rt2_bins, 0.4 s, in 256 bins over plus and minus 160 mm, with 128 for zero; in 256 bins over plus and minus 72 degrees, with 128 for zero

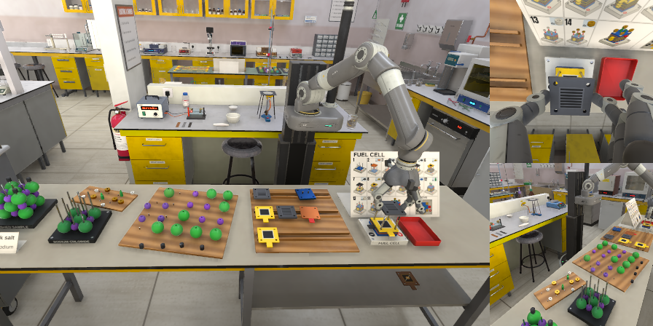R 679 211 144, 0 4 -100, -2 100 4, 73, tips 0 -49 176, 30 95 176, 0 46 178, -30 102 174. Base. Camera 1484 -381 775, -87 3 -49, 1 100 3

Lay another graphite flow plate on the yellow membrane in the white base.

0 128 128 125 127 128 128 158 128 128 128 128 128 128 128 128 128 128 128 128 128 128 128
